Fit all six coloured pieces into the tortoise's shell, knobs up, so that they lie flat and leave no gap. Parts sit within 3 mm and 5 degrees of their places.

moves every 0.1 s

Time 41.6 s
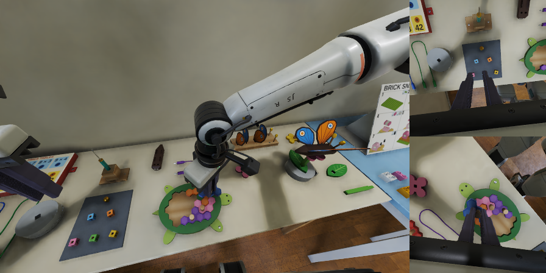C544 R503604297500600500429500430012e570504300 L413577283500600500598500521023e364532231

R476500499500537500500
R476500500501537500500
R476501500501536501500
R476504500500534501500e474495496
R480514500500526500500
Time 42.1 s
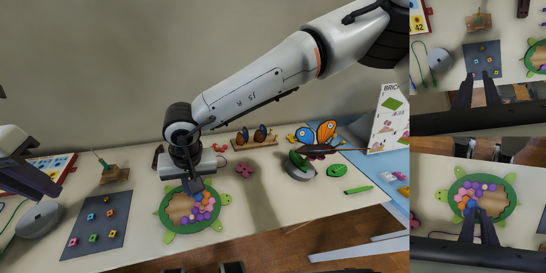C544 R490605297500600500400500491012e555501299 L413577283500600500598500521023e364532231

R484525500500517500500
R491524499500508501500
R497516500
R500507500
R500502500
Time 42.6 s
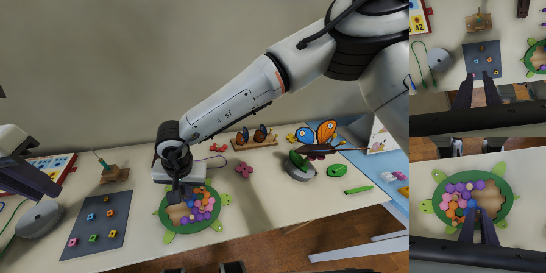C544 R485615297500600500400500507012e548505300 L413577283500600500598500521023e364532231

hold
hold
R499500500500501500500
R499501501
R499503501
R500504500
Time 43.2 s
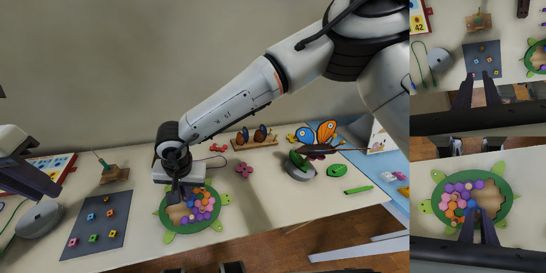C544 R485615297500600500400500508012e547506300 L413577283500600500598500521023e364532231

R500505500
R500506500
R500506500
R501504501
R501503501
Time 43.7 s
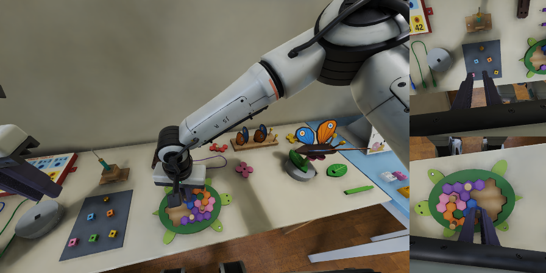C544 R485618297500600500400500508012e546507301 L413577283500600500598500521023e364532231

hold
hold
hold
R500500500500500500511
hold
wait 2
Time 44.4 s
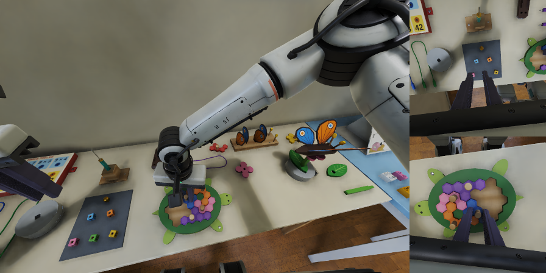C544 R485619297500600500400500508023e546508301 L413577283500600500598500521023e364532231

R500497500
R500492500
R502484504500498500500
R506476511500495500500
R511477520500487500512
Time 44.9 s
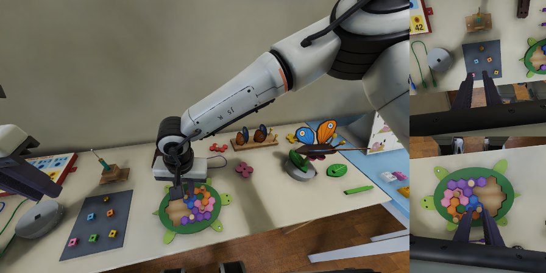C544 R486613298500600500400500505023e550505300 L414577283500600500598500521023e364532231

R517486532500475500500
R520494540500467500500
R522498542500465500500
R522499542500465500500
R522500541500464500500
